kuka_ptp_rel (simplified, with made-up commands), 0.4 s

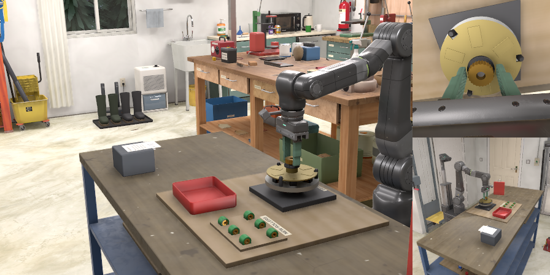R joints -12 14 85 0 81 12, 467 22 1210, 0 0 -100, 0 -100 0, 47. Torso joints 527. Base. Camera 1196 1336 1705, -32 -91 -27, -94 34 -3

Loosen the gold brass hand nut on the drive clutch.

PTP_REL {A1 -0.12, A2 0.00, A3 0.13, A4 -0.09, A5 -0.05, A6 47.28}
